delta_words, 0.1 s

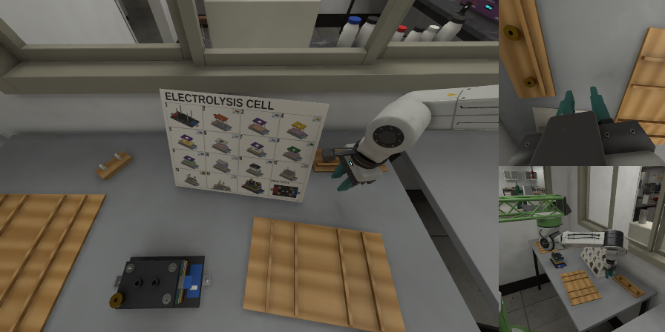R 270 453 225, 0 100 0, 14 0 -99, 32. Base. Camera 528, 0 85 52, 100 0 0

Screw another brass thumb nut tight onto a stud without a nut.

R right 34 down 6 away 39 ccw 9
